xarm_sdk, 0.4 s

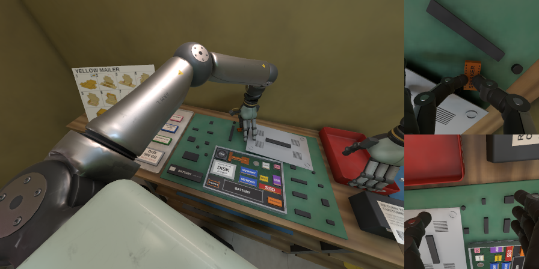R 577 -295 135, 0 0 -100, -98 -20 0, 111, tips 0 -65 145, 23 63 147, 0 63 147, -23 63 147. L 676 113 43, 1 1 -100, 74 68 1, 4, tips 0 10 145, 23 -88 140, 0 -12 146, -23 -91 139. Base. Head 30 48. Camera 125 38 551, 58 34 -74, 50 -86 0
right.set_servo_cartesian([577.1, -294.5, 135.3, -179.7, 0.0, -78.2])
right.set_gripper_position(747)
right.move_thumb(0.0, -65.5, 145.3)
right.move_index(23.0, 63.2, 146.7)
right.move_middle(0.0, 63.0, 147.1)
right.move_ring(-23.0, 63.4, 146.9)
left.set_servo_cartesian([676.0, 112.6, 42.8, 179.2, -0.3, 132.6])
left.set_gripper_position(30)
left.move_thumb(0.0, 9.8, 144.8)
left.move_index(23.0, -87.8, 140.3)
left.move_middle(0.0, -12.3, 146.1)
left.move_ring(-23.0, -91.0, 138.5)
base.move(0.0, 0.0, 0.0)
head.move(30.2, 47.7)

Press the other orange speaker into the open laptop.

right.set_servo_cartesian([577.0, -294.3, 135.4, -179.7, -0.1, -78.2])
right.set_gripper_position(573)
right.move_thumb(0.0, -54.8, 145.5)
right.move_index(23.0, 46.3, 146.6)
right.move_middle(0.0, 46.1, 147.0)
right.move_ring(-23.0, 46.3, 146.8)
left.set_servo_cartesian([639.6, 113.1, 60.7, 179.2, -0.4, 110.0])
left.set_gripper_position(0)
left.move_thumb(0.0, 5.9, 143.3)
left.move_index(23.0, -87.6, 140.5)
left.move_middle(0.0, -6.9, 144.6)
left.move_ring(-23.0, -90.1, 139.1)
base.move(0.0, 0.1, 0.0)
